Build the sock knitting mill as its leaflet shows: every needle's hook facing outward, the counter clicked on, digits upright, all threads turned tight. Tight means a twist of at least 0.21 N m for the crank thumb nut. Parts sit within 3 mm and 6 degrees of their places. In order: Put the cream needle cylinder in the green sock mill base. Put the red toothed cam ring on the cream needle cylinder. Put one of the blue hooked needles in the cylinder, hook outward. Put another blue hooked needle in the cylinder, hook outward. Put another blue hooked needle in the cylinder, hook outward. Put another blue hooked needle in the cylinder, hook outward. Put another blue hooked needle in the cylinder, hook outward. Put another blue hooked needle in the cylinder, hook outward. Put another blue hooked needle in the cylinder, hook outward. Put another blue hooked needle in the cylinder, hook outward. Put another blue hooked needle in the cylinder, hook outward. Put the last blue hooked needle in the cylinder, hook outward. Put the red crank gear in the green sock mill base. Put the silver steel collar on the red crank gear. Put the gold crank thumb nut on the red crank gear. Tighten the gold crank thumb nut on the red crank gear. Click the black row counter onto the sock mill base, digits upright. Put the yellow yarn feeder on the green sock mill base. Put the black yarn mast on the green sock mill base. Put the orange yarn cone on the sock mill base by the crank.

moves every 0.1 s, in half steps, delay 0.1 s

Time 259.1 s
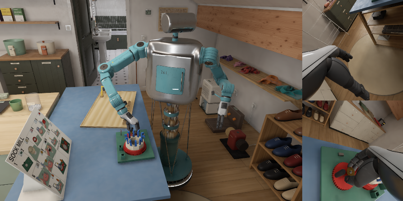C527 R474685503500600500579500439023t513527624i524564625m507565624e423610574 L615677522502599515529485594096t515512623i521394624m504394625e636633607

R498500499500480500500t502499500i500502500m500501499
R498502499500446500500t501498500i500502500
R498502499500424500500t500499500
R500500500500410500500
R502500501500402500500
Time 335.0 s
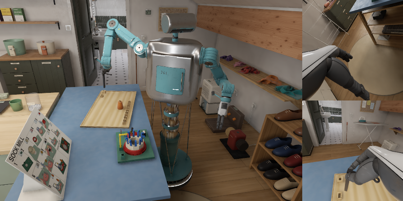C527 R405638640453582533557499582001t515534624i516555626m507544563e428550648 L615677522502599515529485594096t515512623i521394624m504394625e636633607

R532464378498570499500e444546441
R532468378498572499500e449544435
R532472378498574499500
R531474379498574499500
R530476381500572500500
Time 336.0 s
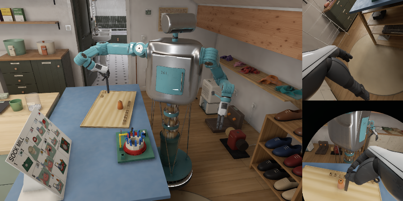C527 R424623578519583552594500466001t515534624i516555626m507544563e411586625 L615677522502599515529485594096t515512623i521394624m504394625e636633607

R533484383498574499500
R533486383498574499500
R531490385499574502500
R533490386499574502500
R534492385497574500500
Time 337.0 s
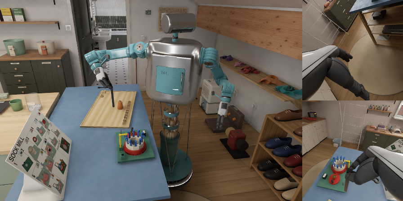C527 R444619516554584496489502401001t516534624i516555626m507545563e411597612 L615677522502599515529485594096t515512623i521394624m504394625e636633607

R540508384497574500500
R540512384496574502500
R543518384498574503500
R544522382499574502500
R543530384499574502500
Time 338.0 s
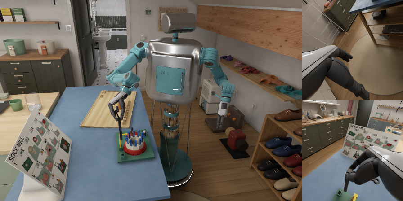C527 R463640458514585449403501476001t516534624i516555626m507545563e448617552 L615677522502599515529485594096t515512623i521394624m504394625e636633607

R512578471499520502500
R506556489499508502500
R502530497e508504499
R501510498499502502500
hold
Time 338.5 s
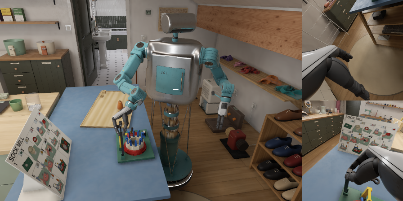C527 R464652454508585447401500485001t516534624i516555626m507545563e456620550 L615677522502599515529485594096t515512623i521394624m504394625e636633607

hold
R502502501500498503500
R502504504502496504500
R502502504
hold
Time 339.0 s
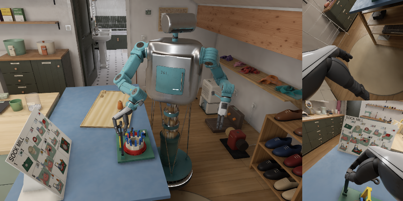C527 R464653455507585448401499484001t516534624i516555626m507545563e456620550 L615677522502599515529485594096t515512623i521394624m504394625e636633607

hold
hold
R500502500
R502504501
R502508501
R500510500
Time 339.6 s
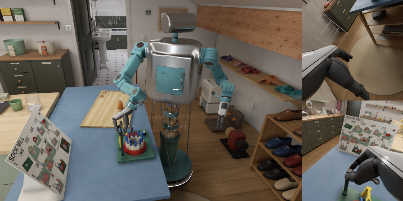C527 R464654455507585448401499484001t516534624i516555626m507545563e456620550 L615677522502599515529485594096t515512623i521394624m504394625e636633607

R500512500
R500512500500502500500
R500512500
R500512500
R500512500
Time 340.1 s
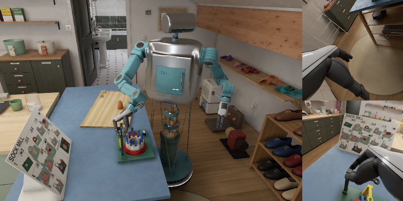C527 R464657455507585448401499485001t516534624i516555626m507545563e457621551 L615677522502599515529485594096t515512623i521394624m504394625e636633607

R500510500
R500510500
R500512500
R500512500
R500512500
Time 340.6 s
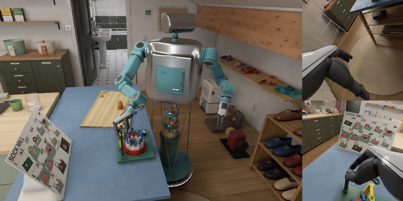C527 R464660455507585448401499484001t516534624i516555626m507545563e458622551 L615677522502599515529485594096t515512623i521394624m504394625e636633607

R500508500
R500504500
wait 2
Rt501511497i501490497
R500500500t500501500i500499500
Rt500499500i500501500
Rt500498500i500501500
Ri500502499
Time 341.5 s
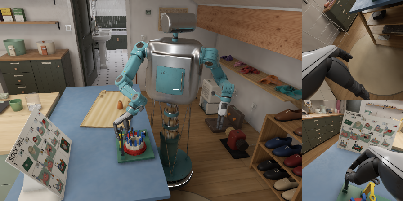C527 R464661455507585448401499484004t516532625i516557626m507545563e458623551 L615677522502599515529485594096t515512623i521394624m504394625e636633607

R500496500t500498500i500502500
R500478500t500495499i499508499m500500502
R499456502500498500500t500498500i499504500m500497504
R496448515502488501500t500493500i499508500m500499504e464486507
R493452532504476501500t500489500i500511500m500499507e440490524
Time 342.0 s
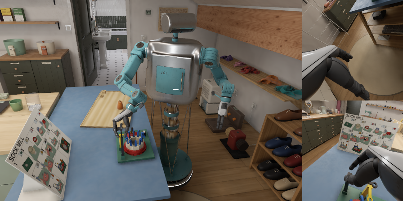C527 R464652457510586449402498479013t515526624i515565626m507544566e454621552 L615677522502599515529485594096t515512623i521394624m504394625e636633607

R484464559509456502500t500485500i500515500m499501505e413498556
R480474584510438503500t500490500m500500503e391496588
R480484601509426505500t500496500m500500504e386486607
R480492604511422506500e394474613
R481498602509420507500e410460612
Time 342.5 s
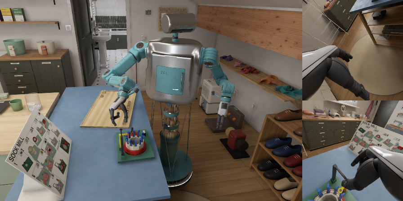C527 R460647478528590466426498432031t515515624i515579625m507544573e428618574 L615677522502599515529486594096t515512623i521394624m504394625e636633607

R483502603509420507500
R482502605508420509500
R482506605505420509500
R483508603503422510500
R484508602503422510500
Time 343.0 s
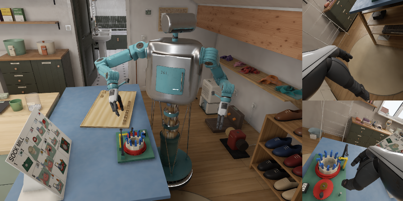C527 R456649507533594495490498401031t515515624i515579625m507544574e413604600 L615677522502599515529486594096t515512623i521394624m504394625e636633607

R486510603501422511500
R484512605500422510500
R484514605498420509500
R484514605495420509500
R485518607494422508500
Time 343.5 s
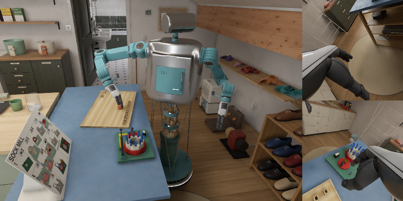C527 R451652538517598513564499423031t515515624i515579625m507544574e410594616 L615677522502599515529485594096t515512623i521394624m504394625e636633607

R485518607494422508500
R485520607492420507500
R485522607491420505500
R485526610490422503500
R485528610490422503500
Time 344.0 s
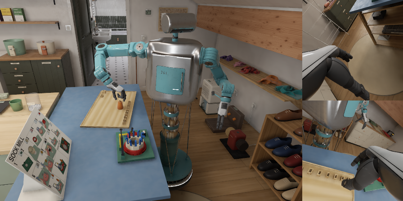C527 R447657564503599511597499477031t515515624i515579625m507544574e411586626 L615677522502599515529485594096t515512623i521394624m504394625e636633607

R483530609490422503500
R482534610490422500500
R483542606491424498500
R485546597492430497500
R489544570494450498500
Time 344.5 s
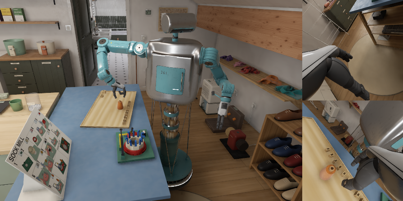C527 R443668594499600501587500549031t515515624i515579625m507544574e413579633 L615677522502599515529486594096t515512623i521394624m504394625e636633607

R494538541497470498500
R496524518
hold
hold
R500500500
R500504500
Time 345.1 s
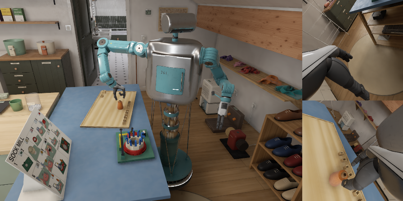C527 R442673597500600500583500556031t515515624i515579625m507544574e413579632 L615677522502599515529485594096t515512623i521394624m504394625e636633607

R497520500499498502500
R496536499t500504500i500497500
R496544499t500506500i500495500
R498540499t500506500i500495500
R500524500t500504500i500495500
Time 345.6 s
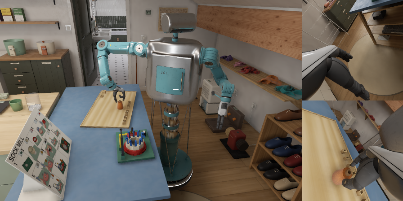C527 R441681597500600500582500557024t515520624i515575625m507544574e412585630 L615677522502599515529485594096t515512623i521394624m504394625e636633607

Rt500504500i500495500
Ri500495500
R500500500t500504500i500495500
Ri500495499
R500498500t500511497i501488497m500500497
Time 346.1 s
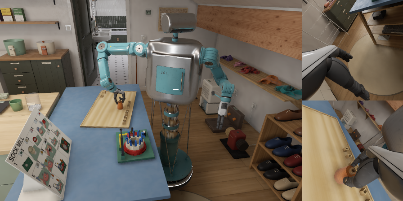C527 R441682597500600500582501557019t515523625i515570626m507544574e412586630 L615677522502599515529485594096t515512623i521394624m504394625e636633607

R500488500t501519495i502481494
R500478500t502520494i503481494m500500497
R500472500t501521494i503479494m500500497
R500474500i503480494m500500497
R500484500m500500497
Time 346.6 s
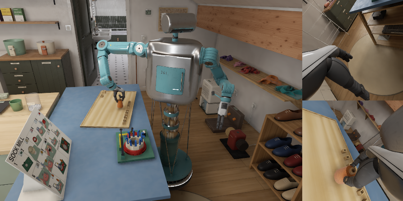C527 R441677597499600500582501557017t515524624i515569625m507544569e412582631 L615677522502599515529485594096t515512623i521394624m504394625e636633607

Rm500500497
hold
R500500500m500500497
R501496498
R501484488500506500500
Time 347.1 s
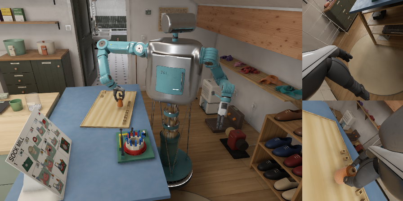C527 R442676597499600500583501556017t515524624i515569625m507544565e413582632 L615677522502599515529485594096t515512623i521394624m504394625e636633607

R504468472502514501500m500501498
R510460442502528501500
R513460411502544501500
R515466393500554503500
R517472387500558503500
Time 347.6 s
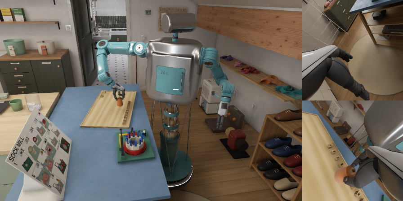C527 R444667579498600501596502529017t515524624i515569625m507545563e412585629 L615677522502599515529485594096t515512623i521394624m504394625e636633607

R517478384499560502500
R518480382499562502500
R520484381502562501500e497540449
R518490380502562501500e498538440
R518494380500562503500
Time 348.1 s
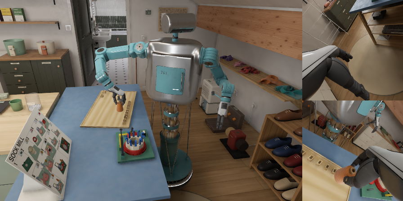C527 R449662548498600504596504473017t515524624i515569625m507545563e411596616 L615677522502599515529485594096t515512623i521394624m504394625e636633607

R518496380500562503500
R518500380502562501500
R518508382502560501500
R516516388500558503500
R515524400500552503500
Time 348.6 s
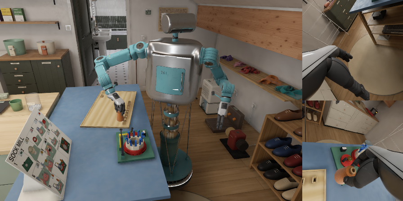C527 R454663516500600508567506426017t515524624i515569625m507545563e414607596 L615677522502599515529485594096t515512623i521394624m504394625e636633607

R510530429499538502500
R505532461499522502500
R501522486
R500510497499502502500
hold
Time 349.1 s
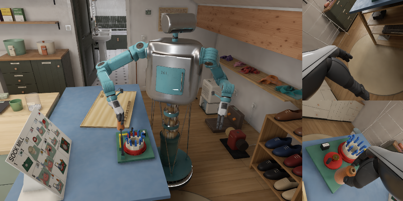C527 R455668506501600508552506415017t515524624i515569625m507545563e418612589 L615677522502599515529485594096t515512623i521394624m504394625e636633607

hold
R500500500494500501500
R500500497492500501500
R500500497490500503500
R501500498492500501500
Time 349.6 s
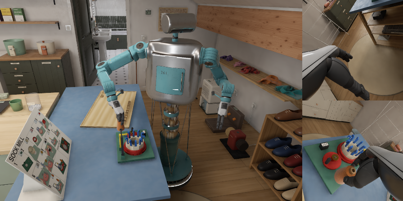C527 R455668505500600503552503415017t515524624i515569625m507545563e418612591 L615677522502599515529485594096t515512623i521394624m504394625e636633607

R500500500494500501500
hold
hold
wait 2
R500504500
R500506500
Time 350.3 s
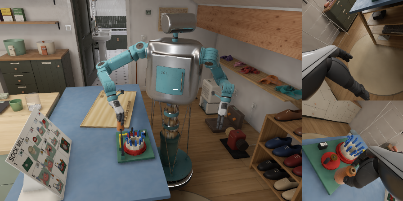C527 R455669505500600501552501415017t515524624i515569625m507545563e418612592 L615677522502599515529485594096t515512623i521394624m504394625e636633607

R500510500
R500512500
R500512500
R500510500
R500512500
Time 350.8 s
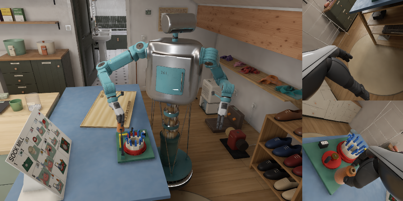C527 R455671505500600501552501415017t515524624i515569625m507545563e418613591 L615677522502599515529485594096t515512623i521394624m504394625e636633607

R500512500
R500512500
R500512500
R500510500
R500510500
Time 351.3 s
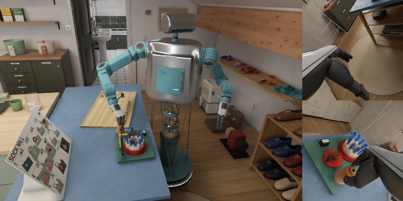C527 R455675505500600501552501415017t515524624i515569625m507545563e419615591 L615677522502599515529485594096t515512623i521394624m504394625e636633607

R500510500
R500512500
R500512500
R500512500
R500512500
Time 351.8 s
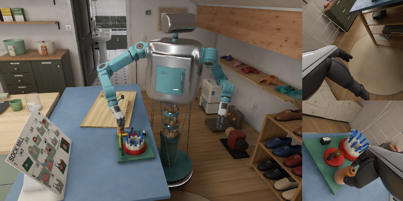C527 R455678505500600501552501415017t515524624i515569625m507545563e419616591 L615677522502599515529485594096t515512623i521394624m504394625e636633607

R500510500
R500510500
R500508500
hold
R500500500
hold
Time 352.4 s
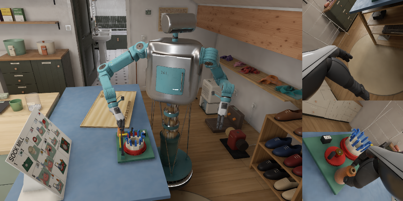C527 R455680505500600501552501415017t515524624i515569625m507545563e420617591 L615677522502599515529485594096t515512623i521394624m504394625e636633607

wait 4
Rt500514497i502486497
R500498500t500503499i500497499
Rt500499500i500501500
Rt500499500i500501500
Rt500498500i500501500
R500496500t500498500i500502500
R500478500t500494500i500506500m500499503
R500456500t500495500m500499506
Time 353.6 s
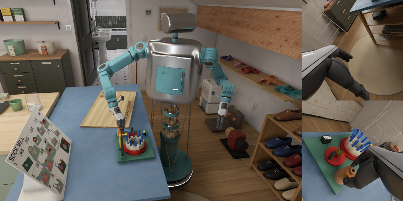C527 R455679505499600501552501415022t515521624i514572625m507545563e419616591 L615677522502599515529485594096t515512623i521394624m504394625e636633607

R500428500
R500406500m500500506
R500398500m499500506
R500402500
R500422500i501500500
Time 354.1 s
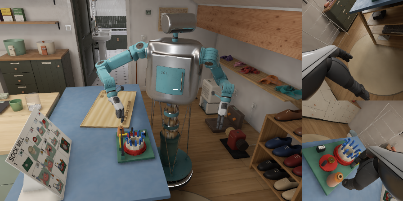C527 R455654505499600500552501415029t515517624i515577625m506544573e416608591 L615677522502599515529485594096t515512623i521394624m504394625e636633607

R501446498m500500501
R501472498
R500492500
hold
hold
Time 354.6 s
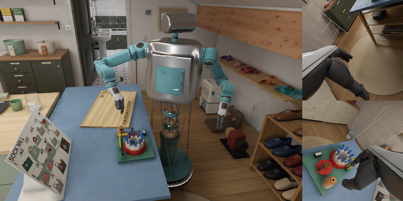C527 R455647505499600501552501415029t515516624i515577625m506544574e415605591 L615677522502599515529485594096t515512623i521394624m504394625e636633607

hold
hold
hold
hold
hold
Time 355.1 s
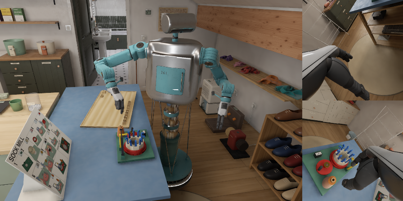C527 R455647505500600501552501415029t515516624i515577625m506544574e415605591 L615677522502599515529485594096t515512623i521394624m504394625e636633607

hold
hold
hold
hold
hold
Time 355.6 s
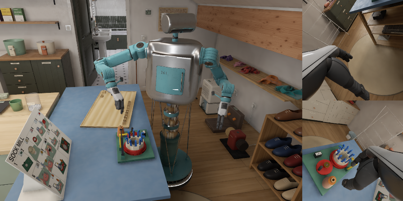C527 R455647505500600501552501415029t515516624i515577625m506544574e415605591 L615677522502599515529485594096t515512623i521394624m504394625e636633607

done
